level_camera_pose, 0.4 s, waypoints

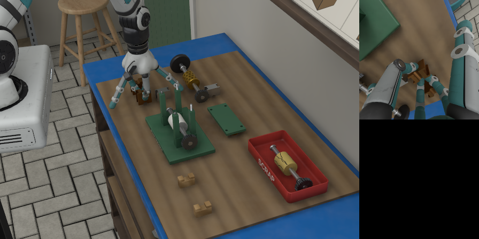R -165 945 1467, 0 100 -1, -35 1 94, 17, tips 0 -16 145, 105 -34 136, 6 16 145, -7 16 145, -107 -35 134. Base. Camera 986, -3 58 81, 100 6 0
R459736617500600499465501594017t500500500i500500500m500500500r500500500l500500500 B500500500

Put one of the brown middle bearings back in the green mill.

R459736617500600499466501594025t500539464i492503505m486468473r516468472l509503507
